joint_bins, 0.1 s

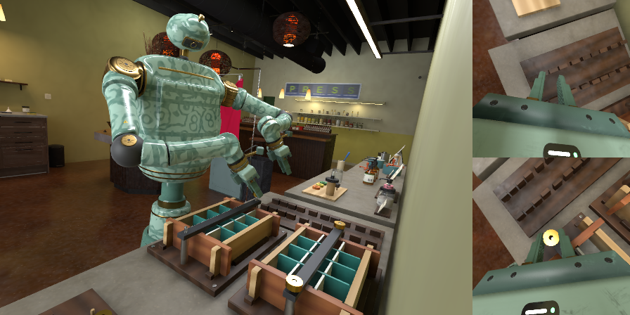R joints 48 16 -72 100 -155 71 -15, 412 89 972, 22 58 -79, 94 -35 0, 28. L joints 65 55 -85 127 98 -139 8, 378 317 1019, 22 48 -85, 91 -42 0, 24. Torso joints 444. Base. Camera 929 -568 1245, -68 71 -18, 70 70 10

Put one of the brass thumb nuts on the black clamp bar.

127 127 128 126 128 126 128 0 128 128 128 128 128 128 128 56 128 128 128 128
